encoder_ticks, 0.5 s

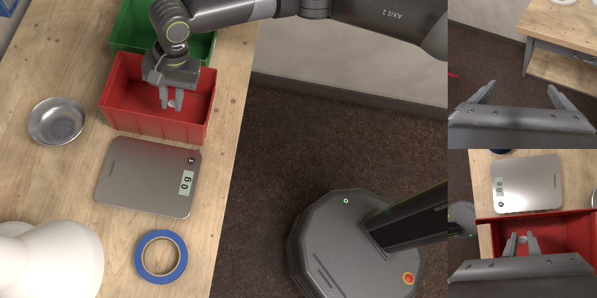R joints 10 65 74 77 -84 123, 467 -590 1011, 20 20 -96, 71 -71 0, 20. L joints 23 20 97 35 -81 -18, 624 243 1017, 57 -31 -76, -49 -87 -1, 110. Torso joints 846. Camera 635 -218 1735, -26 -28 -92, -82 56 6
2166,2790,2889,2927,1091,3444,20,2310,2271,3157,2444,1130,1843,110,846

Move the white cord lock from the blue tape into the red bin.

2173,2694,2795,2846,1142,3362,16,2310,2271,3157,2444,1130,1843,110,846
